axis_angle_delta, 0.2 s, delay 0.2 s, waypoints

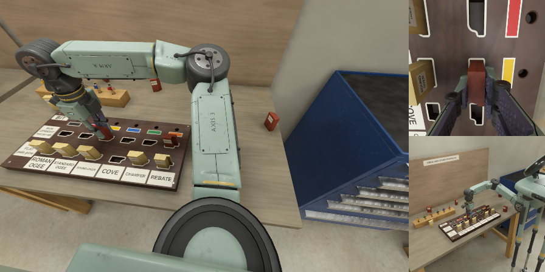R 515 414 67, -2 0 -100, 100 2 -2, 18. Base. Head 9 52. Camera 231 11 471, 61 9 -78, 15 -99 0

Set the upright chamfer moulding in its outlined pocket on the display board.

position: 0.0 0.0 0.0; rotation: 0.19 -0.15 -0.97 0.2; gripper: 2.7
base: 0.0 0.0 0.0
